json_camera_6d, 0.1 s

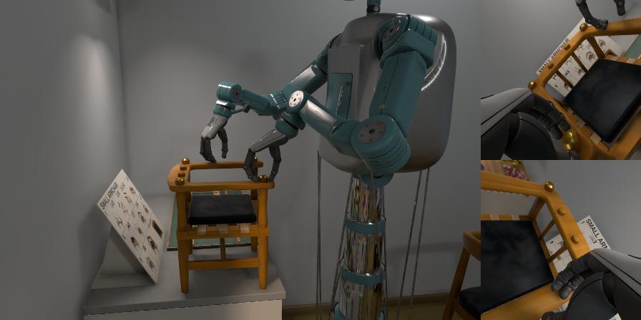R -75 -11 1335, 19 93 32, -80 34 -49, 29, tips 15 25 124, 24 69 126, 6 69 125. L 64 46 1087, 1 98 22, 99 1 -10, 27, tips 14 -26 124, 24 -69 125, 6 -68 125. Base. Camera 1387, -1 -98 -22
{"right": {"position": [-0.075, -0.011, 1.335], "rotation": [0.564, 0.165, -0.809, -0.803, 0.337, -0.491], "gripper": 0.029, "thumb": [0.015, 0.025, 0.124], "index": [0.024, 0.069, 0.126], "middle": [0.006, 0.069, 0.125]}, "left": {"position": [0.064, 0.046, 1.087], "rotation": [0.104, -0.220, 0.970, 0.994, 0.011, -0.104], "gripper": 0.027, "thumb": [0.014, -0.026, 0.124], "index": [0.024, -0.069, 0.125], "middle": [0.006, -0.068, 0.125]}, "base": [0.000, 0.000, 0.000]}

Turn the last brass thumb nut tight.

{"right": {"position": [-0.073, 0.003, 1.340], "rotation": [0.565, 0.167, -0.808, -0.796, 0.368, -0.480], "gripper": 0.038, "thumb": [0.015, 0.025, 0.124], "index": [0.027, 0.087, 0.127], "middle": [0.006, 0.069, 0.125]}, "left": {"position": [0.062, 0.047, 1.093], "rotation": [-0.182, -0.212, 0.960, 0.983, -0.060, 0.174], "gripper": 0.028, "thumb": [0.015, -0.026, 0.124], "index": [0.024, -0.068, 0.125], "middle": [0.006, -0.068, 0.125]}, "base": [0.000, 0.000, -0.001]}
